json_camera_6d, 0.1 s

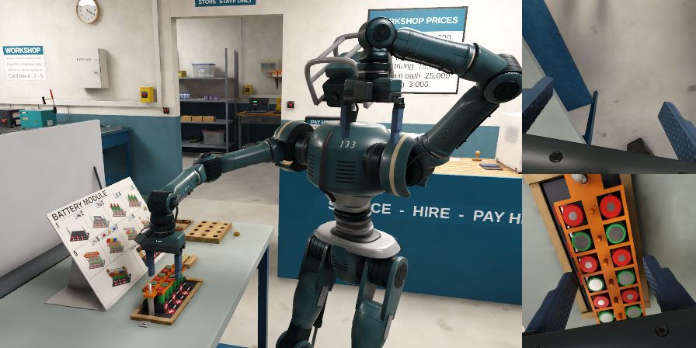R -271 278 1099, -2 97 24, -97 -7 21, 70. L 234 -83 849, -1 97 23, 68 18 -71, 110. Base. Camera 610, 1 -97 -23
{"right": {"position": [-0.271, 0.278, 1.099], "rotation": [-0.223, 0.227, -0.948, -0.975, -0.068, 0.213], "gripper": 0.070}, "left": {"position": [0.234, -0.083, 0.849], "rotation": [0.730, -0.155, 0.666, 0.683, 0.175, -0.709], "gripper": 0.110}, "base": [0.000, 0.000, 0.000]}

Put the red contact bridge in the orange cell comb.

{"right": {"position": [-0.270, 0.244, 1.111], "rotation": [-0.257, 0.218, -0.941, -0.966, -0.071, 0.247], "gripper": 0.062}, "left": {"position": [0.234, -0.083, 0.849], "rotation": [0.730, -0.155, 0.666, 0.683, 0.175, -0.709], "gripper": 0.110}, "base": [0.000, 0.000, 0.000]}
